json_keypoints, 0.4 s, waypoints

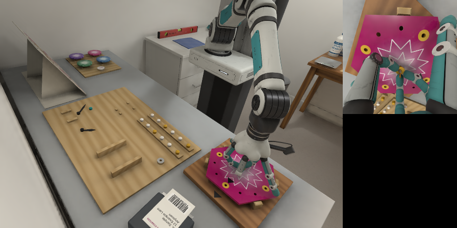R 493 490 859, 0 0 -100, 94 -35 0, 16, tips 0 -16 132, 110 -35 132, 10 13 132, -9 13 132, -108 -35 134. Base. Camera 975 635 1378, -56 -57 -60, -75 65 8
{"arm": {"points": [493.9, 490.1, 979.1, 476.6, 496.4, 859.2, 510.4, 483.8, 859.1], "thumb": [0.0, -16.3, 132.4], "index": [110.4, -35.5, 131.6], "middle": [9.5, 13.0, 132.2], "ring": [-9.3, 12.6, 132.5], "little": [-108.1, -35.4, 133.6]}, "base": [0.0, 0.0, 0.000]}

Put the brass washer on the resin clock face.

{"arm": {"points": [494.7, 490.3, 970.5, 484.3, 494.0, 850.5, 504.2, 486.6, 850.5], "thumb": [0.0, -14.1, 130.0], "index": [110.3, -35.4, 131.9], "middle": [8.1, 10.2, 130.3], "ring": [-8.0, 9.8, 130.5], "little": [-109.5, -35.9, 132.6]}, "base": [-0.1, 0.1, 0.000]}
